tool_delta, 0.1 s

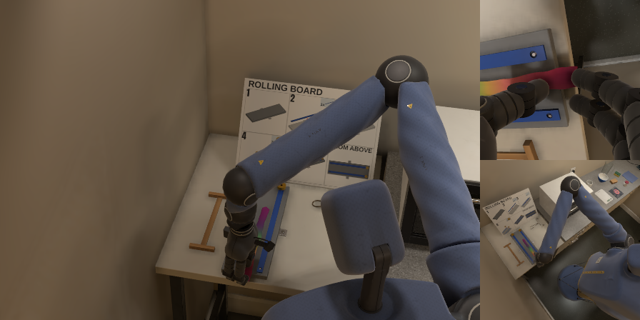R 9 1490 1376, 3 98 17, -45 17 -88, 22, tips 0 -23 176, 15 21 178, -15 21 179. Base. Camera 1527, 0 63 78, 100 0 0

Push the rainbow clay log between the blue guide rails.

R500502502514497500499t500500501i500500500m500500500 B500500500
